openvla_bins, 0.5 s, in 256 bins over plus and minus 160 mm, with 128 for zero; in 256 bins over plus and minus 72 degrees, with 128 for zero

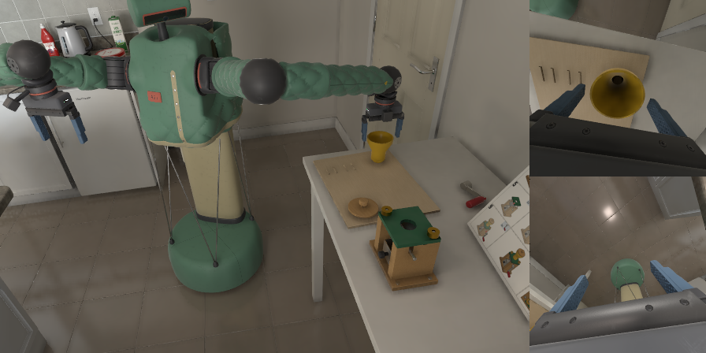R -535 -106 1013, 8 81 58, -97 -9 25, 110. L 415 -147 1361, 8 81 58, 99 -12 3, 110. Base. Camera 824, -8 -81 -58

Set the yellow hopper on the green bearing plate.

128 128 128 128 128 128 255 128 134 132 128 128 128 199 128 128 128
